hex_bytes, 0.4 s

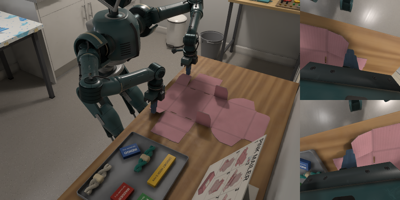R 15 837 962, -5 100 -8, 52 9 85, 0. L 215 837 1288, 5 100 8, 52 -10 85, 0. Base. Camera 1682, 0 63 78, 100 0 0

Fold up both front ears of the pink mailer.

7FD7A195C800800800FFF7FE85A962800800800FFF800800800
